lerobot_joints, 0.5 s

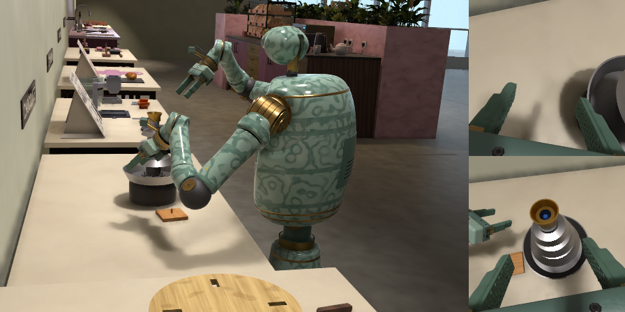R joints 91 26 -53 116 108 -109 72, 470 -17 400, 47 50 -73, 73 -69 0, 81. L joints 32 41 -27 131 61 -113 81, 502 244 187, 71 0 -71, 0 -100 0, 70. Torso joints 344. Base. Camera -492 1874 708, 36 -90 -24, -92 -38 5
{"right_j1.pos": 91.4, "right_j2.pos": 26.4, "right_j3.pos": -53.1, "right_j4.pos": 116.2, "right_j5.pos": 108.0, "right_j6.pos": -108.8, "right_j7.pos": 71.7, "right_grip.pos": 74, "left_j1.pos": 32.5, "left_j2.pos": 40.7, "left_j3.pos": -26.9, "left_j4.pos": 131.4, "left_j5.pos": 60.9, "left_j6.pos": -113.2, "left_j7.pos": 80.5, "left_grip.pos": 64, "t1.pos": 344.0, "forward.pos": 0.0, "left.pos": 0.0, "turn_left.pos": 0.0}

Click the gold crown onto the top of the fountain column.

{"right_j1.pos": 91.5, "right_j2.pos": 26.9, "right_j3.pos": -51.9, "right_j4.pos": 117.0, "right_j5.pos": 110.0, "right_j6.pos": -110.5, "right_j7.pos": 72.7, "right_grip.pos": 74, "left_j1.pos": 32.5, "left_j2.pos": 40.7, "left_j3.pos": -26.9, "left_j4.pos": 131.5, "left_j5.pos": 61.0, "left_j6.pos": -113.4, "left_j7.pos": 80.6, "left_grip.pos": 64, "t1.pos": 343.7, "forward.pos": 0.0, "left.pos": 0.0, "turn_left.pos": 0.0}
